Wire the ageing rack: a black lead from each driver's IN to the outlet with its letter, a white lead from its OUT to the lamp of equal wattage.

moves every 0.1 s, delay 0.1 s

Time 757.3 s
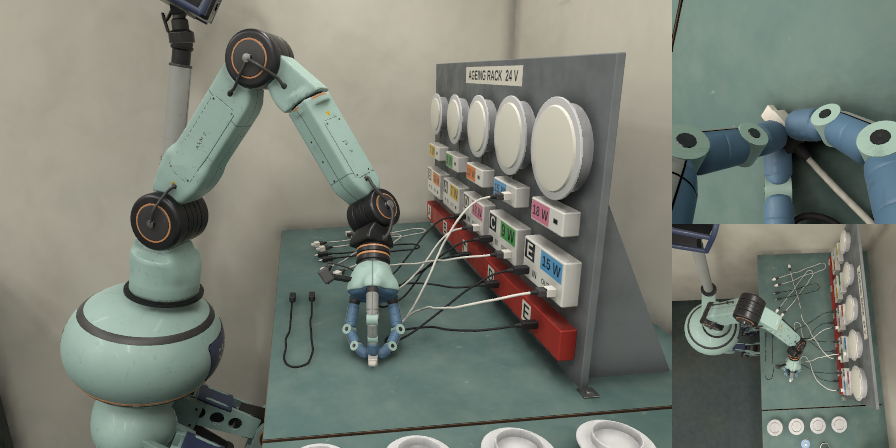C517 R511612434494574433507567574005t500493641i512503644m488502644e466496496

R500493500
R500489502i481494490
R501486507t500505498m519494490
R502484513
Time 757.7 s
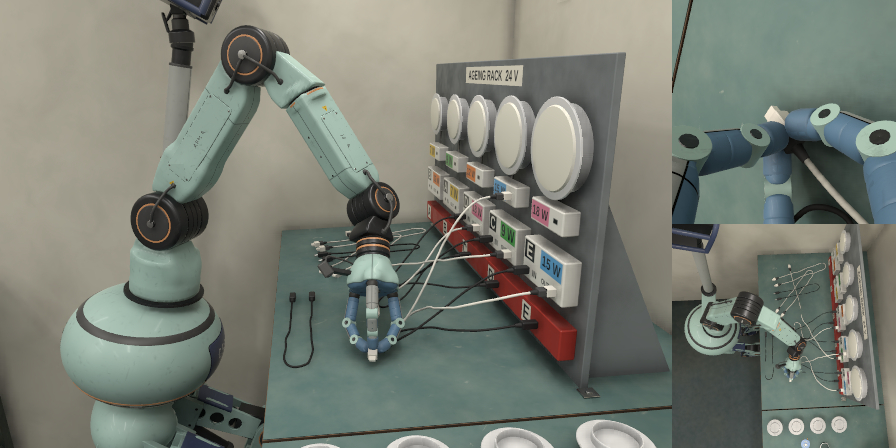C517 R511608435494574434507567574004t500494641i512502644m488502644e464494497

R502485518
R502487520m519494488
R501491515
R501496507
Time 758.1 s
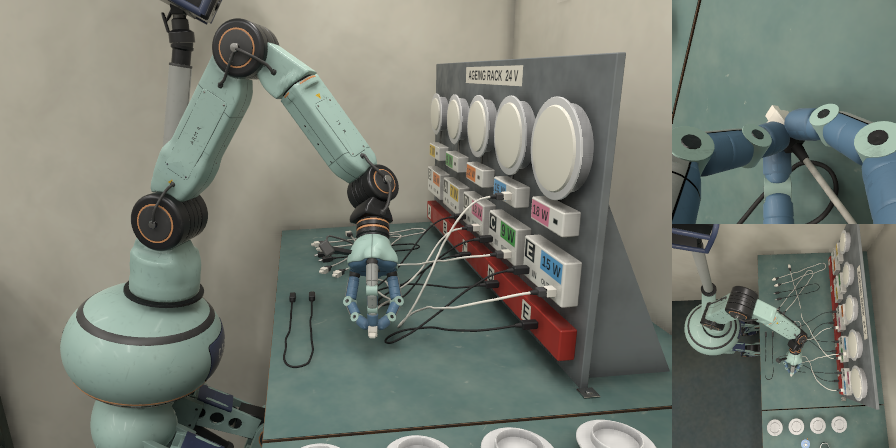C517 R512602443494574433507567574004t500495641i512502644m488502644e459491501

hold
hold
hold
R503491498499499498500
R506481497498498495500i481494489
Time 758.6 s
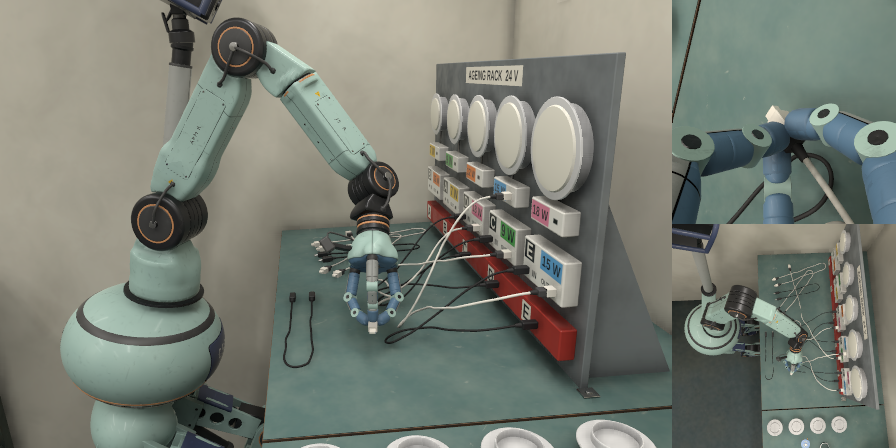C517 R512601443494574433507567574004t500495641i512502644m488502644e458490502

R508474495498494492500
R510470493499488491500
R512468490498482490500
R514468488497477490500
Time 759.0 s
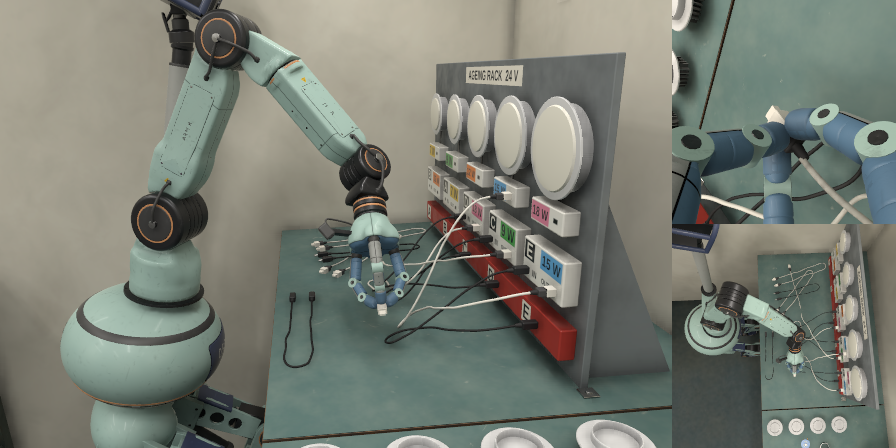C517 R516591441509573432507567574004t500495641i512502644m488502644e449486503

R516470487497474492500t500503498m520495489
R517472487497473494500
R516476488497475496500
R516478488497477498500m520495488
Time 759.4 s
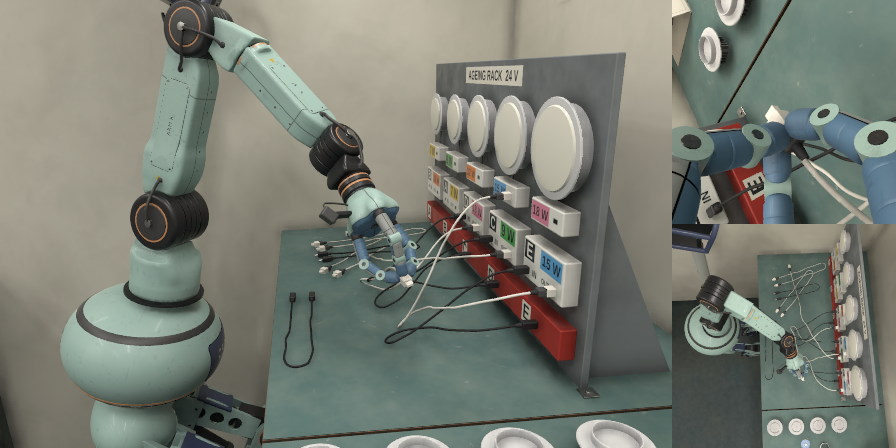C517 R525576436545567441485571569004t500495641i512502644m488502645e435480506

R516481488497478499500
R516484488497479499500
R517483488495478499500
R519482488493476498500
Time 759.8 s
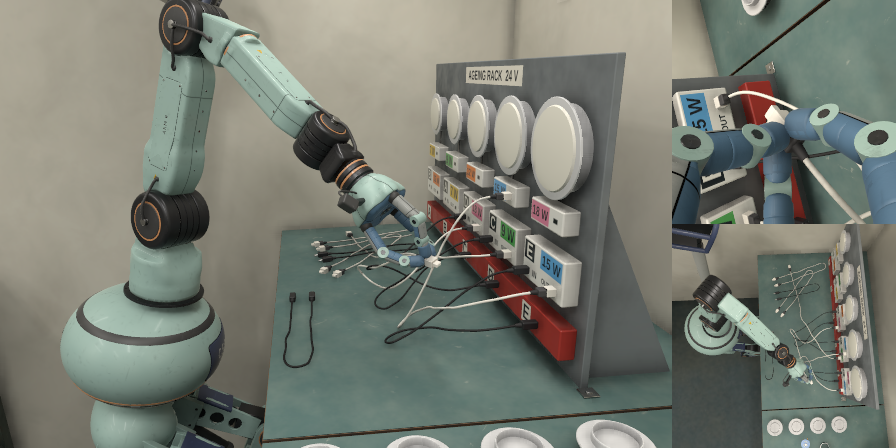C517 R533569431564564457465574557004t500495641i512502644m488502645e436481504

R521482487493474498500
R523483486493473499500
R526484487493473501500
R528485488493473501500
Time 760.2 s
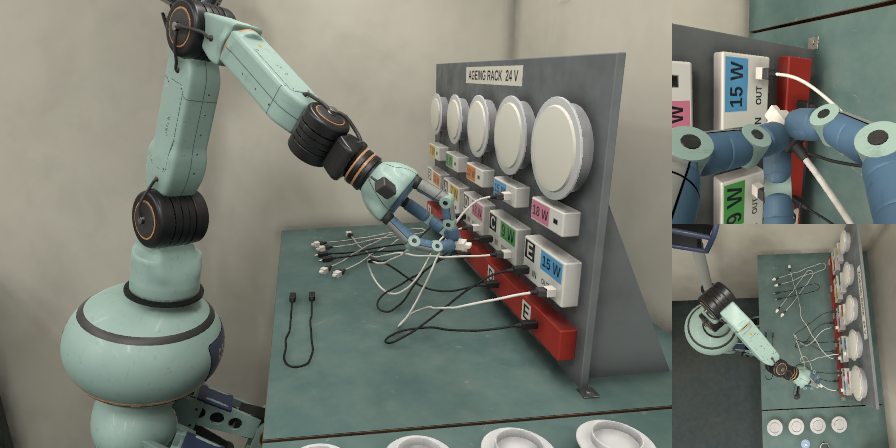C517 R542562427577560475450579535004t500495641i512502644m488502645e441483498

R529488489493474502500
R530490491493477502500
R531493493495483500500
R531495496496488498500i480495489
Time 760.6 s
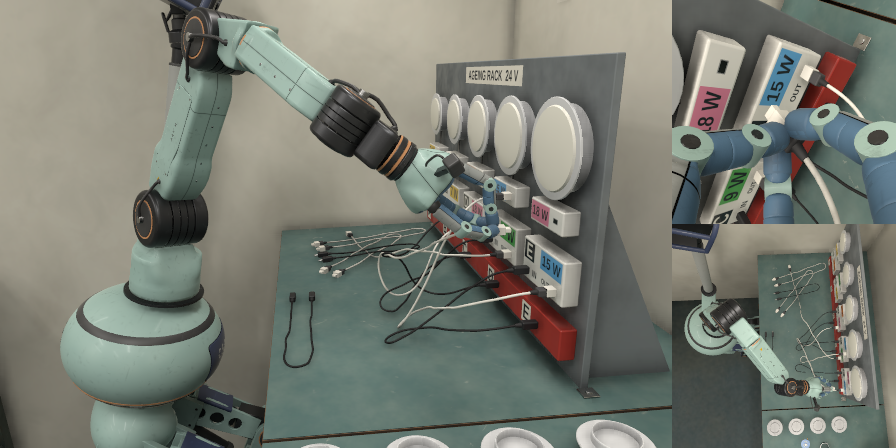C517 R556556423579561502439579502004t500495641i512502644m488502645e453490483

R526497498497493497500
R519498499498497498500
R510499500
R503499501500500499500
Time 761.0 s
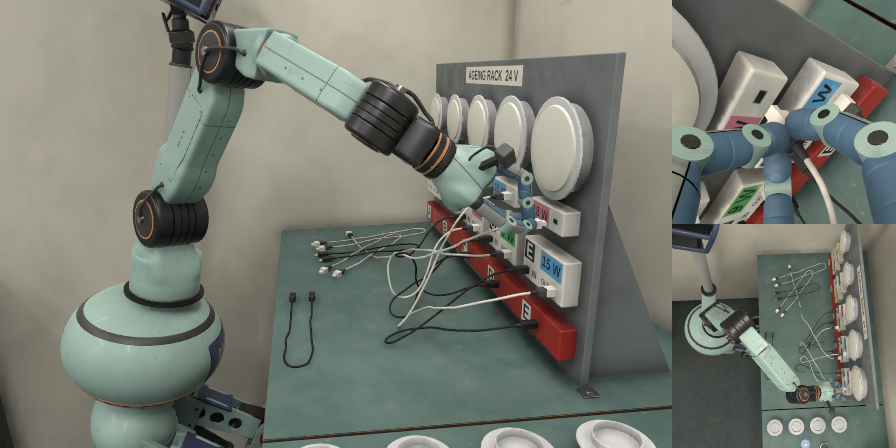C517 R567555423580559507441581493004t500495641i512503644m488502645e457494479

hold
hold
hold
R501499499501499502500
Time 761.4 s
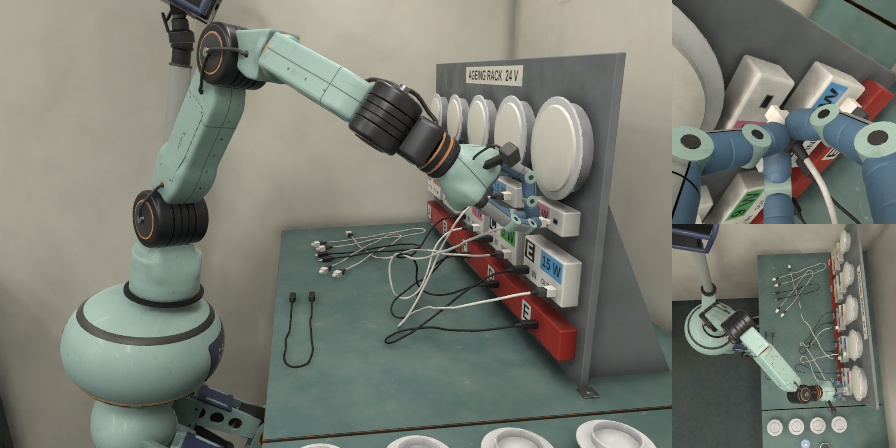C517 R567555423581559507442581493004t500495641i512503644m488502645e457494479

R502499498501498503500
R504500498501498503500
R505500500
R505499501
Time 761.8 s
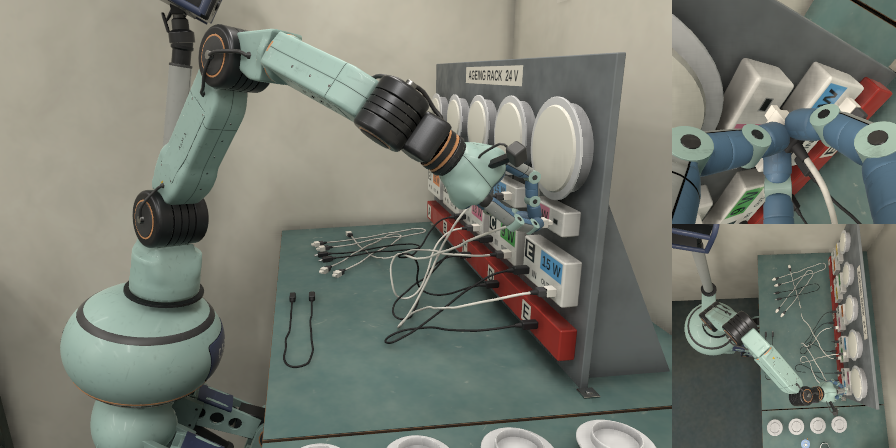C517 R568554422578562510439579493004t500495641i512503644m488502645e459496477

R504500500
R504500500t500502499m521495488
R504500501i480494488m521495487
R503501501
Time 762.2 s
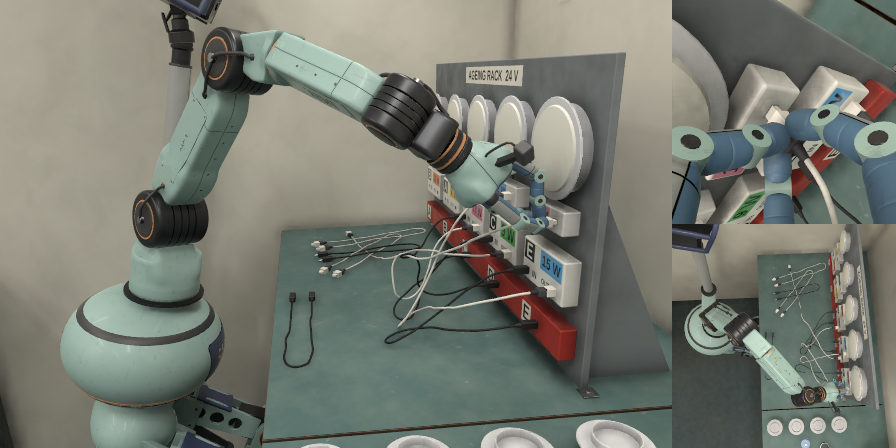C517 R569554423578562510439579493003t500495641i512503644m488502645e460497477

hold
hold
R505502500t500504498i477492485m524493484
R507503501t500507496i473490481m528491480
